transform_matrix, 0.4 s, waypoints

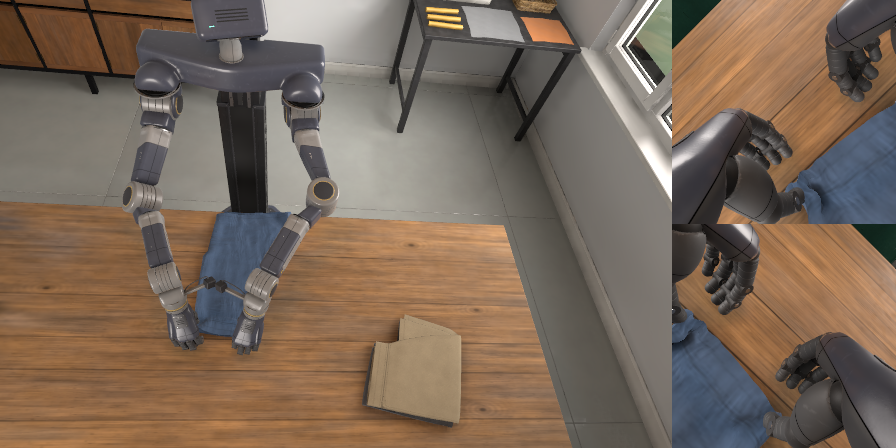R 663 -63 807, -27 7 -96, 94 24 -24, 35, tips 15 22 124, 21 72 125, 4 71 125, -13 72 122, -27 74 109. L 674 67 808, -26 -7 -96, -94 24 24, 34, tips 15 -22 124, 21 -71 125, 4 -72 125, -12 -72 122, -27 -74 109. Base. Camera 1148 185 2044, -58 11 -81, 2 99 12
right matrix: -0.217 0.939 -0.268 0.663 0.967 0.244 0.070 -0.063 0.131 -0.244 -0.961 0.807; gripper: 0.035; thumb: 0.015 0.022 0.124; index: 0.021 0.072 0.125; middle: 0.004 0.071 0.125; ring: -0.013 0.072 0.122; little: -0.027 0.074 0.109
left matrix: -0.217 -0.940 -0.264 0.674 -0.967 0.244 -0.072 0.067 0.132 0.240 -0.962 0.808; gripper: 0.034; thumb: 0.015 -0.022 0.124; index: 0.021 -0.071 0.125; middle: 0.004 -0.072 0.125; ring: -0.012 -0.072 0.122; little: -0.027 -0.074 0.109
base: 0.000 0.000 0.000

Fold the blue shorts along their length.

right matrix: -0.225 0.973 -0.045 0.675 0.966 0.229 0.123 -0.065 0.130 -0.016 -0.991 0.846; gripper: 0.077; thumb: 0.015 -0.004 0.124; index: 0.021 0.097 0.125; middle: 0.004 0.096 0.125; ring: -0.013 0.095 0.122; little: -0.027 0.097 0.106
left matrix: -0.235 -0.971 -0.048 0.688 -0.964 0.239 -0.119 0.083 0.127 0.019 -0.992 0.848; gripper: 0.077; thumb: 0.015 0.004 0.124; index: 0.021 -0.097 0.125; middle: 0.004 -0.096 0.125; ring: -0.012 -0.095 0.123; little: -0.027 -0.097 0.106
